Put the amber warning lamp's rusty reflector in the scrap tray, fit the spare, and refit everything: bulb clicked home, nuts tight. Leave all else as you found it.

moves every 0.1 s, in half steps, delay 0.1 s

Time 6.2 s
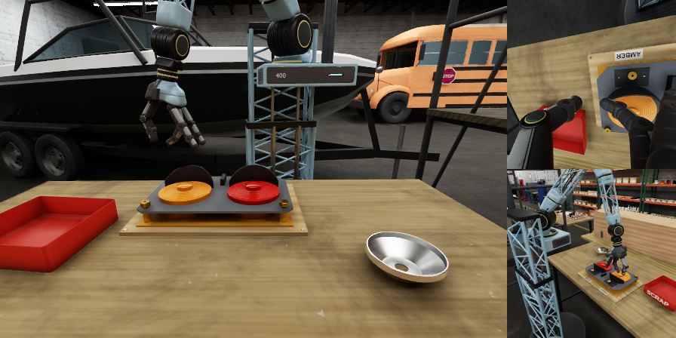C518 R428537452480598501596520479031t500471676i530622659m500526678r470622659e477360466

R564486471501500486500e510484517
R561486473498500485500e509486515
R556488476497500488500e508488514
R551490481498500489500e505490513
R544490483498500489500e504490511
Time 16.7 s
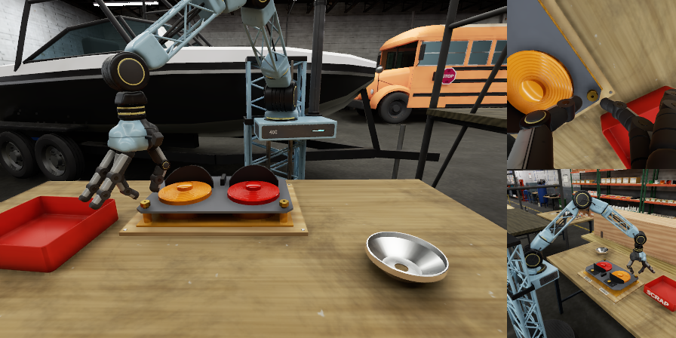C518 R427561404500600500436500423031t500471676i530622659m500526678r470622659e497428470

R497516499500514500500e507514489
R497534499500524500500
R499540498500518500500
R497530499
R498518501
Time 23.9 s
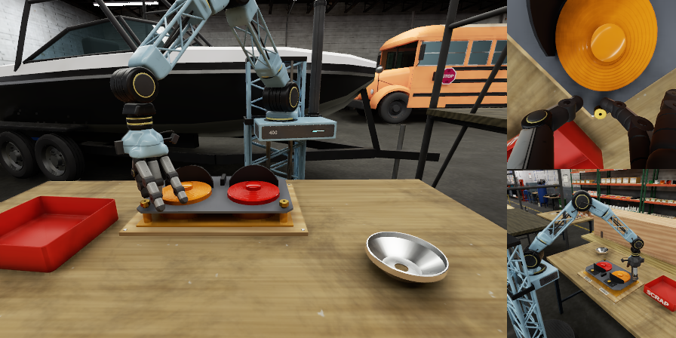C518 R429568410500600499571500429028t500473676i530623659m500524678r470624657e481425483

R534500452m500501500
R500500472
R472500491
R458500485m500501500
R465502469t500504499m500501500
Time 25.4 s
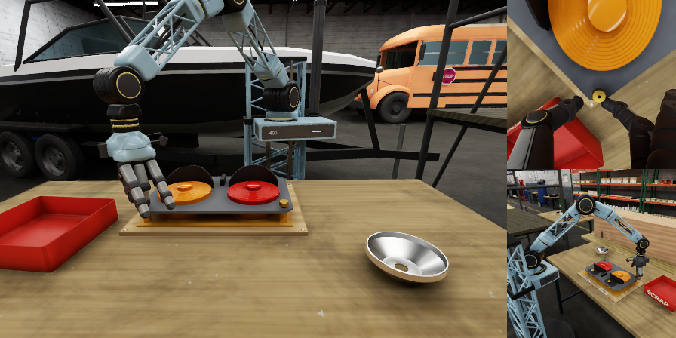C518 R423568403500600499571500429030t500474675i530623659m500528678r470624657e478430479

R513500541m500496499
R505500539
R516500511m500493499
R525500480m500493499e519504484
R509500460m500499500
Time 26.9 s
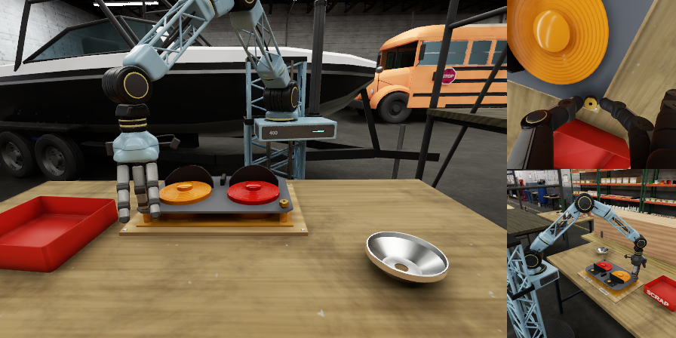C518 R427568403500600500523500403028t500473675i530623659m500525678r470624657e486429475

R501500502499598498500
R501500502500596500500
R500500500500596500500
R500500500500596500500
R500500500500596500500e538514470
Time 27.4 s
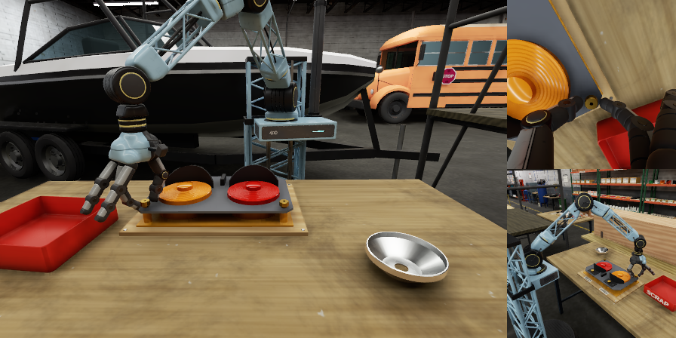C518 R427568403500600500437500422028t500473675i530623659m500525678r470624657e495431469

R500500500500596500500
R502500499500596500500
R499500503500598500500
R499500503500598500500
R501500502499596498500
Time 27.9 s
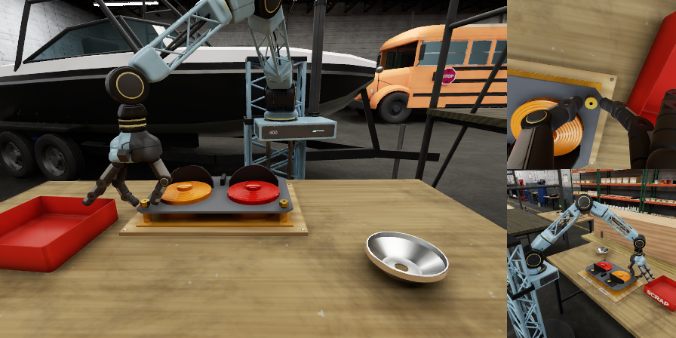C518 R426568403500600500400500502028t500473675i530623659m500525678r470624657e504435462

R502500499499594498500e536524474
R500502500500592500500
R502502499502592499500
R501500502502588499500
R498500501500556500500
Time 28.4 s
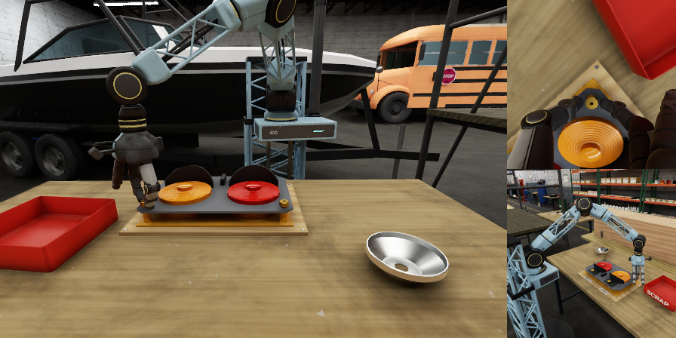C518 R427568404501600500437500578028t500473675i530623659m500525678r470624657e513441456

R500500500500522500500
hold
hold
R502502499501494502500m500499500
R500504500501492502500t500504500m500496500
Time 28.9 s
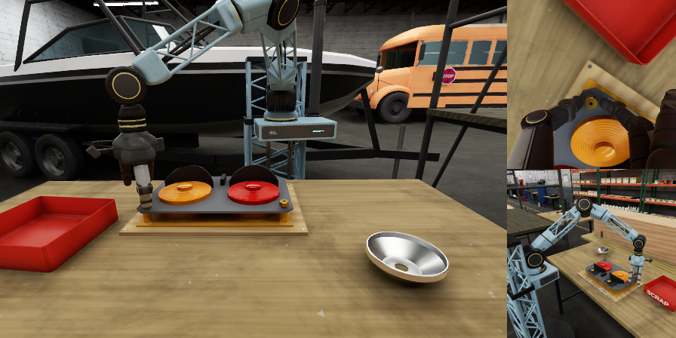C518 R427568403500600500452500588028t500473675i530623659m500525678r470624657e515443454

R500504500500494500500
R500500500500496500500m500496500
R500498500500496500500t500501500m500497500
R500498500500488500500t500502499i500501499m500495498r500499501
R500500500500458500500t500507497i500498502m500488495r500494505
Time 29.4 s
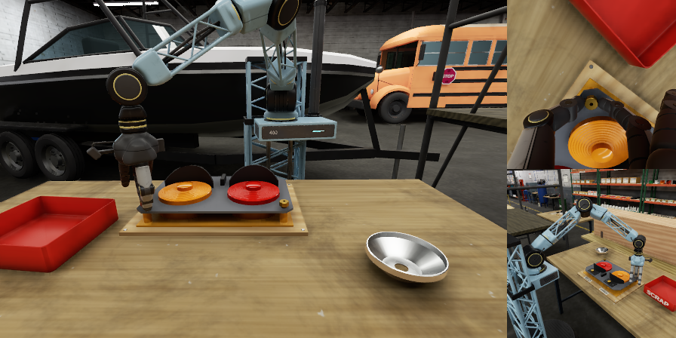C518 R427568403500600500447500585022t500476676i530623659m500521678r470624657e515443454

R500500500500426500500t500512495i500493505m500481492r500493506
R500498500500410500500t500512496i500491507r500492506
R500496500500406500500i500491507r500492506
R500496500498406501500i500495504r500492506e471478522
R500496500498406501500i500498501r500492505
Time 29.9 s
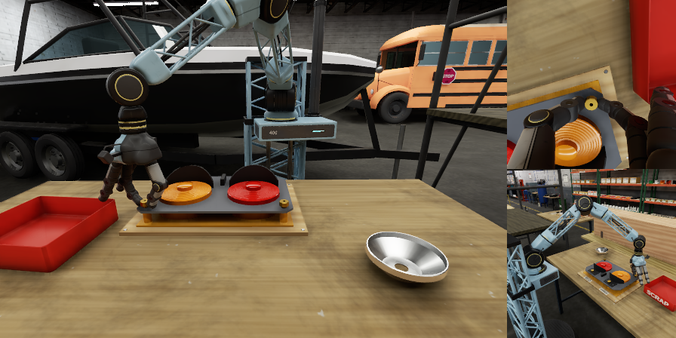C518 R426568403500600500404500529018t500478675i530610669m500519677r470615665e508438459

R500496500500406500500r500492505
R500496500500406500500i500499500m500482493r500492505
R500496500500404500500i500496503r500492505
R502496499500402500500i500494504r500492505
R502496499500402500500r500492504
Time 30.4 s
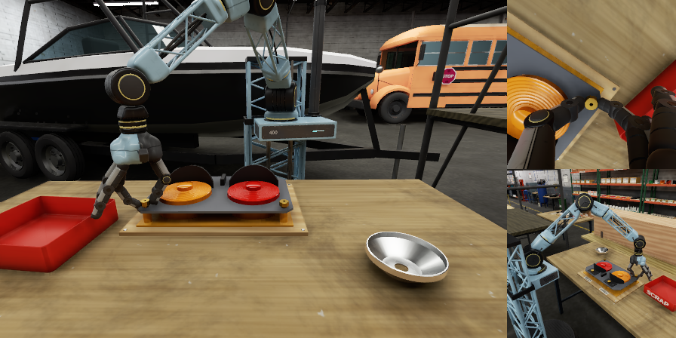C518 R426568403500600500417500444018t500478675i530607671m500519677r470603672e500433465

R502496499500404500500i500500499
R500496500500404500500i500501499
R500496500500402500500i500500499r500497501
R502496499500402500500i500496502
R500496500500402500500e471494522
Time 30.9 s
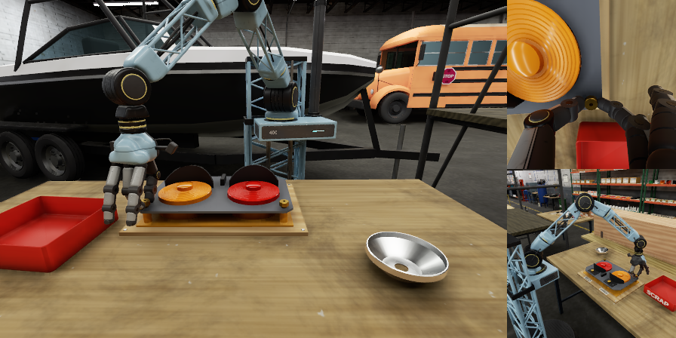C518 R427568403500600500494500400018t500478675i530603672m500519677r470595676e490430472

R501496502500402500500i500494503
R501496502500404500500
R501496502500404500500
R500496500500402500500i500497501
R500496500500408500500
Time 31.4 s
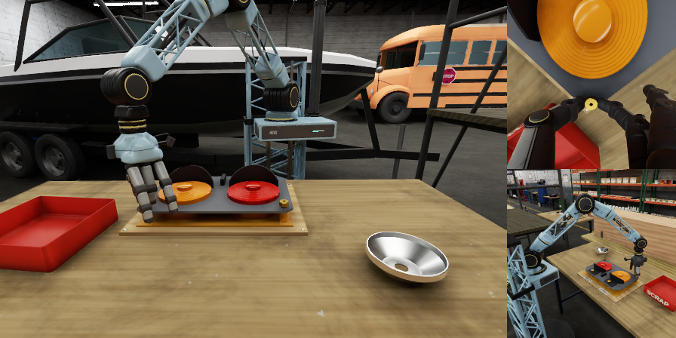C518 R427568403500600500575500434018t500477675i530597675m500519677r470594676e481429478

R501492502500444500500
R501490502500480500500
R500490500
R500490500t500513496i500499500m500481493
hold
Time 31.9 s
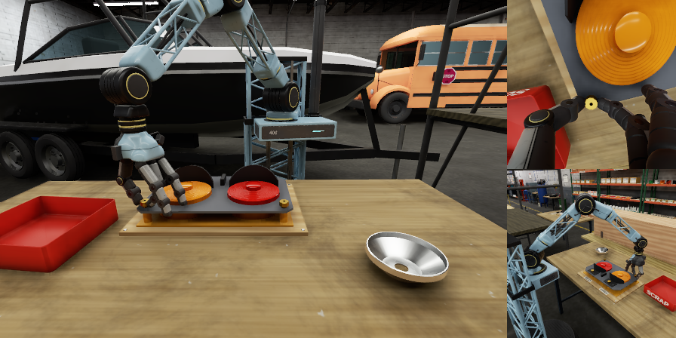C518 R427568403500600501593500464018t500478675i530595676m500519677r470594676e476429481

hold
R501494502498502501500t500510496m500485494
R501498502498504501500t500503499m500495498
R500496500500506500500t500499500m500500499
R500496500500512500500m500501500
R501498502500542500500t500499500
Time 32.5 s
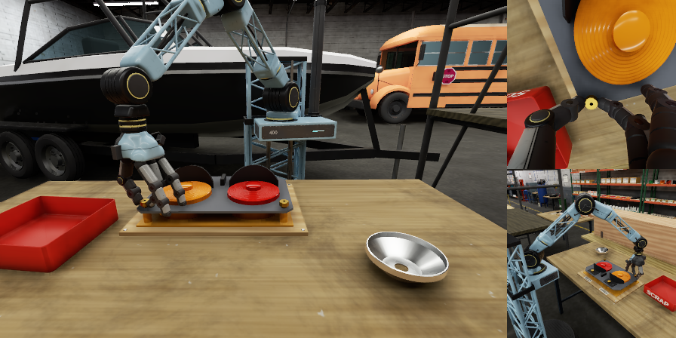C518 R427568403500600500592500461020t500477676i530594676m500520678r470594676e476429481

R501500502500576500500m500501500
R502502499500594500500t500497499m500502499
R502500499502598499500m500503499
R501500502502598499500t500497499
R501500502500598500500
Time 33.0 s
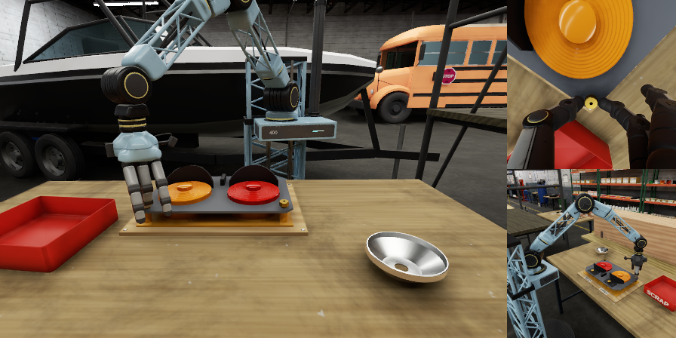C518 R427568403500600500549500413025t500474676i530594676m500523678r470594676e483429477

R500500500500598500500t500499500i500513494r500514493
R500500500500596500500i500520489m500501501r500517491
R500502500500596500500t500500501i500517490r500517490e539510472
R501500502500596500500i500516489r500516489
R500498500500596500500i500512491r500514489
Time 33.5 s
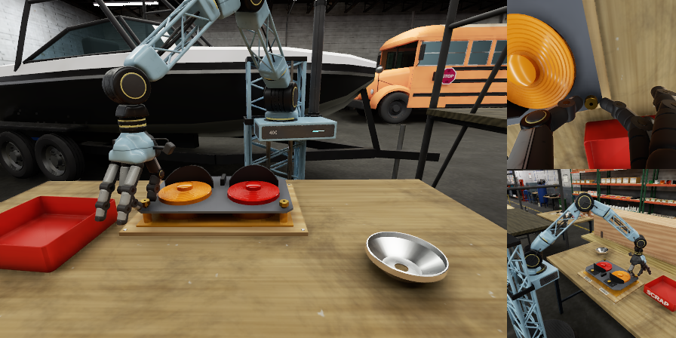C518 R427568403500600500461500408029t500473675i530610668m500525678r470609669e493431470

R500500500500596500500r500511492
R500502500500598500500i500507495r500507495
R501500502500598500500
R501498502500596500500
R501500502500596500500e537520473
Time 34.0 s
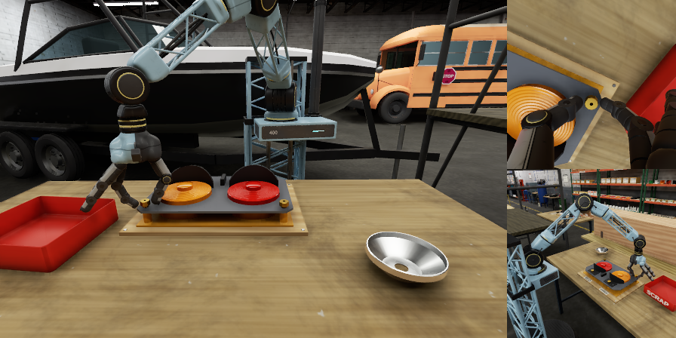C518 R427568403500600500403500474029t500473676i530624657m500525678r470624658e502434464

R500502500500594500500
R500500500500594500500
R501500502500594500500
R500500500500592500500
R502502499500582500500
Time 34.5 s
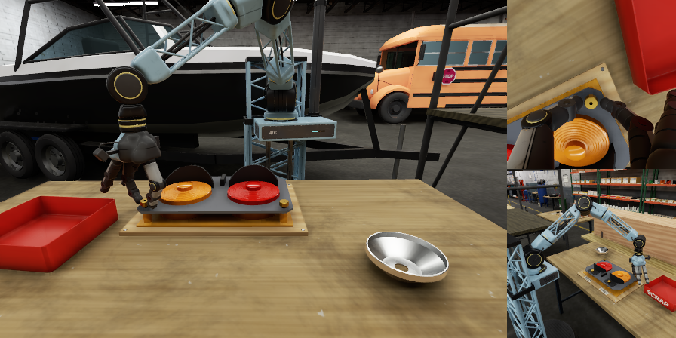C518 R427567404500600500419500559029t500473676i530625657m500525678r470624657e511439457

R500500500500550500500
hold
R498500501500502500500
hold
hold
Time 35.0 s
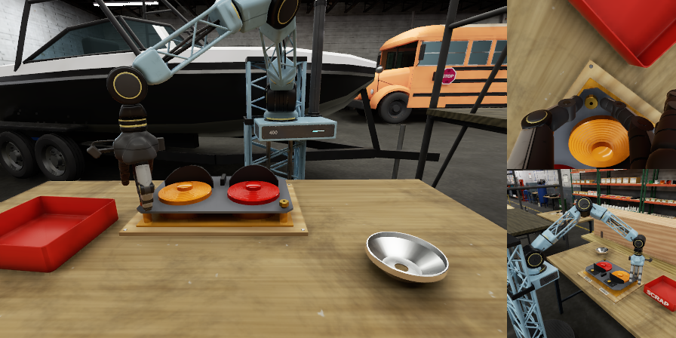C518 R427568403500600500448500586029t500473676i530625657m500525678r470624657e514442454

R501500502500496500500t500503500m500497500
Rt500505500m500494500
R500502500500496500500t500505500
R500500500500496500500t500502499m500497499
R500500500500494500500t500505498i500498502m500492497r500497502
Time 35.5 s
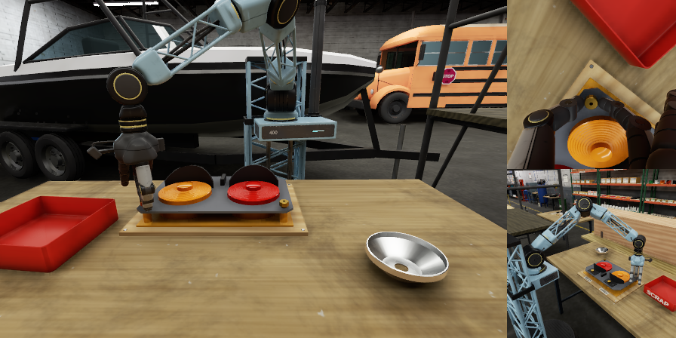C518 R427568403500600500446500584022t500476676i530625657m500521679r470624657e514442455

R500500500500488500500t500510496i500494505m500484493r500493506e502502499
R500500500500458500500t500513495i500493506m500480492r500493506
R500498500500426500500i500492506r500492506
R497498499500410500500t500512496i500492506r500492506
R499498498500408500500i500492506r500492506
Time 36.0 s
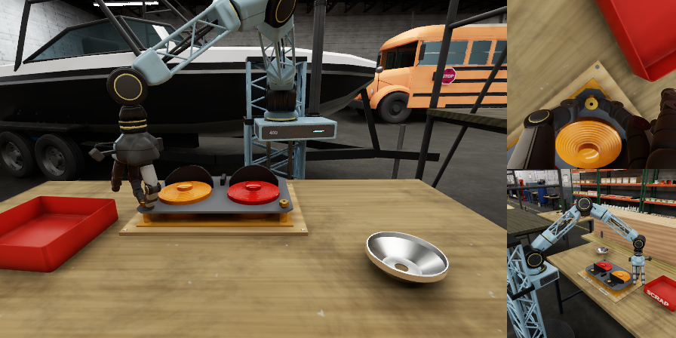C518 R427568404500600500423500564019t500477675i530618663m500520677r470617663e512440456

R499498498498408501500t500513496i500492505r500492505
R499498498498406501500i500492505r500492505
R502498499500404500500i500492505r500492505
R501498497500402500500i500492505r500492505
R501498497500402500500i500492504r500493504e471486522
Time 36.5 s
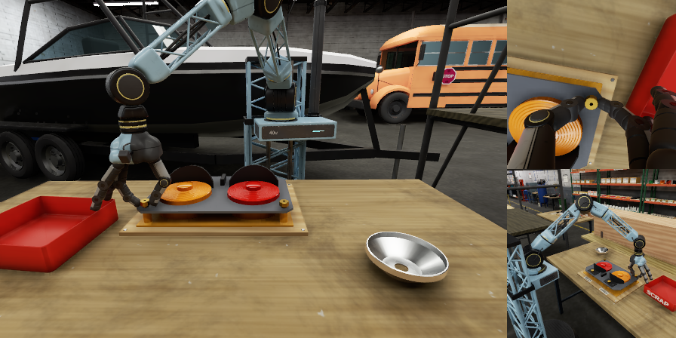C518 R426568404500600500402500482019t500478675i530606671m500520678r470605671e503435463

R502496499500404500500
R502498499500404500500
R502498499500404500500i500496502r500498501
R502496499500404500500
R502496499500404500500
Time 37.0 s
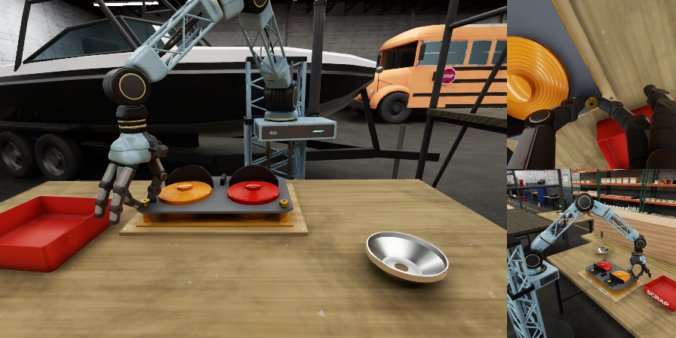C518 R426568403500600500454500411019t500478676i530598675m500520678r470599675e494431469

R502498499500404500500
R503496501500404500500
R503496501500402500500
R503498501500402500500
R503496501500404500500
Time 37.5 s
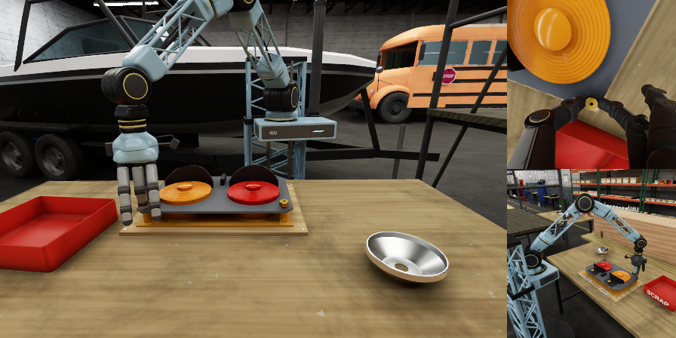C518 R426568403500600500541500409019t500477676i530595676m500520678r470598676e484429476

R501498502500404500500
R501500502500414500500e472500519
R500496500500448500500
R502494499500482500500
hold
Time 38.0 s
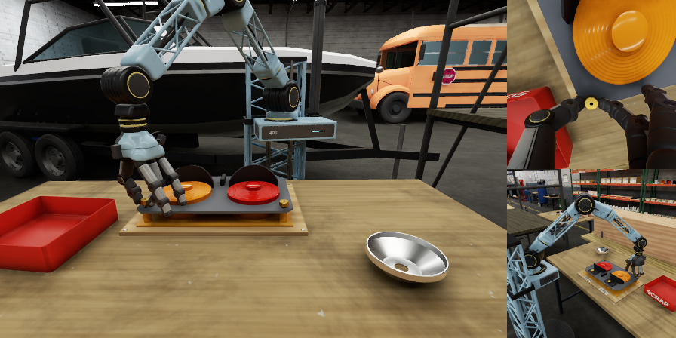C518 R427567403500600500593500463019t500478676i530595676m500520678r470598676e477429481

R501498502
hold
hold
R500480500500502500500
R500462496500508500500
R501466478500532500500
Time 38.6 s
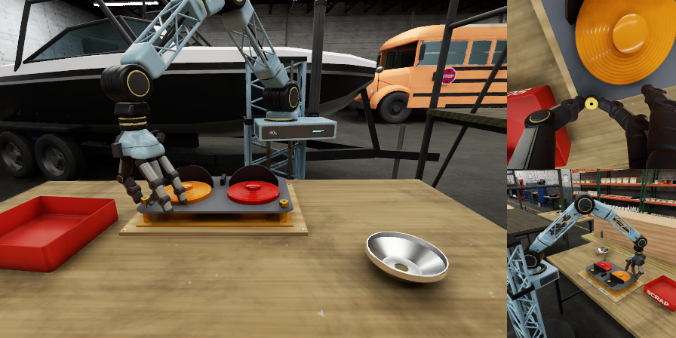C518 R427566403500600500593500463019t500478676i530595676m500520678r470598676e477428482

R504484460500556500500
R504500449502572499500
R503502447500578500500
R505512446500578500500
R504522444500578500500
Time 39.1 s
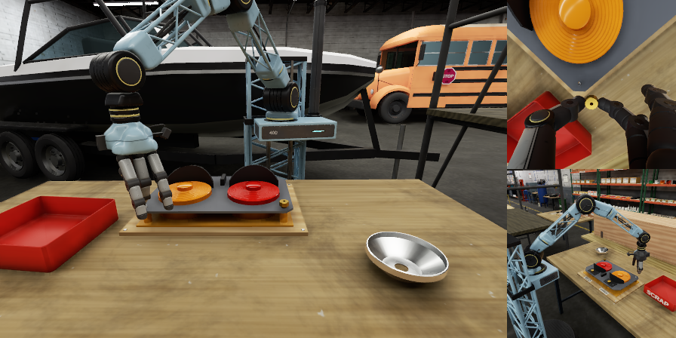C518 R427561393500600500563500422019t500478676i530595676m500520678r470598676e483431475

R505538446500580500500
R505546446498578501500
R506554448498576501500
R505556450497572499500
R503552463497558499500
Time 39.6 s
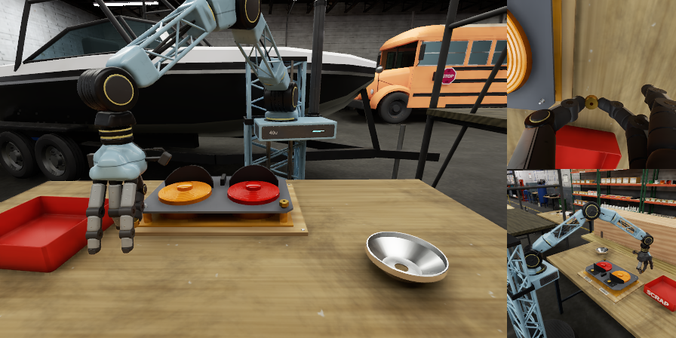C518 R429571379500600501495501400019t500478676i530595676m500520678r470598676e488446460

R501544474498540501500
R501536486500520500500
R501530495500508500500
R500518500
R500504500
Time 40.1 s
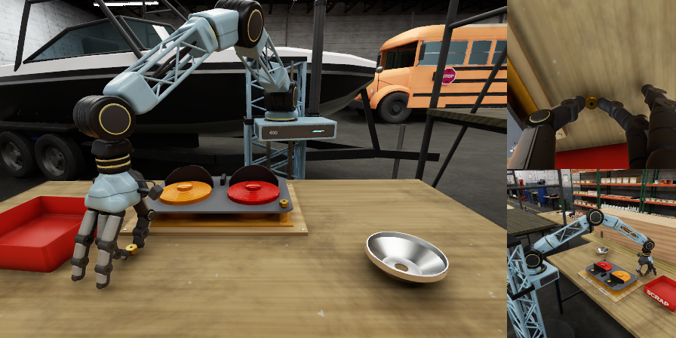C518 R429583372501600501463501407019t500478676i530595676m500520678r470598676e489457453

R500502500498498501500
hold
R501500502
Rt500509497m500485495
R501500502500498500500t500503499m500495499
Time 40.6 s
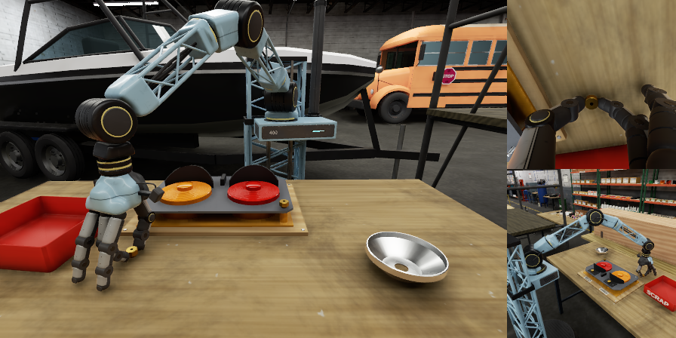C518 R429583372500600500464500407019t500478675i530595676m500520678r470598676e489457453

R500500500500496500500t500499500m500501500
R498500501500496500500
R498500501500496500500t500499500m500500499
R500500500500496500500t500499500m500500499
R500500500500496500500t500496500m500502500
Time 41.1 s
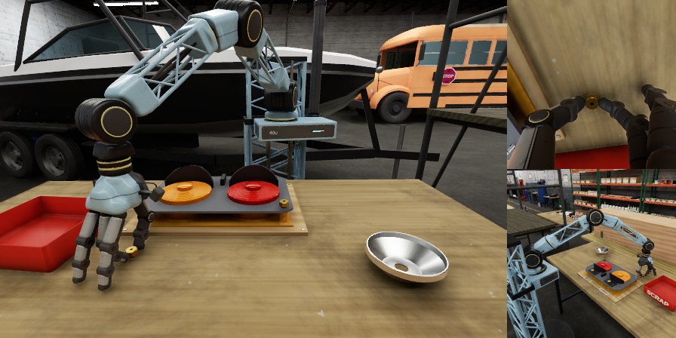C518 R429583372500600500466500406022t500477676i530595676m500523678r470598676e489457453

R500490500500496500500t500495500m500503500
R501476502t500495500
R508462502500498500500t500498500i500510495r500509495
R520458507500494500500i500517491r500516491
R546460514500482500500i500521487r500516490e535450516
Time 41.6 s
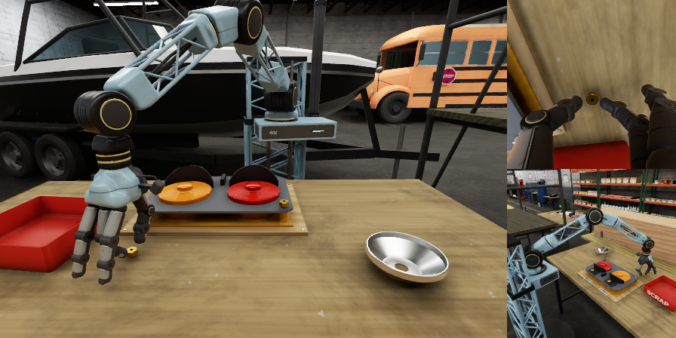C518 R430579373500600500469500405030t500472676i530596676m500525678r470599675e490454455

R573464524500472500500i500519487r500513491
R592468529500468500500i500512491
R595470529500466500500i500509493r500507494
R595470529502464499500r500507495
R597472530503464501500i500503497
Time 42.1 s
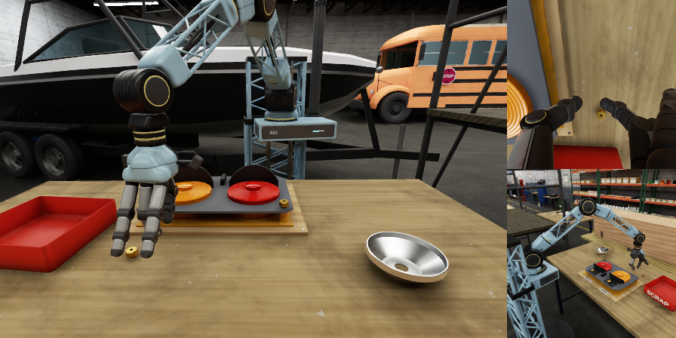C518 R448570378500600499493499400030t500472676i530622660m500525678r470614666e500438461

R597474530503466501500
R598478532502466499500r500507494
R597484530502464499500i500504496
R598490532500464500500
R598492532500464500500
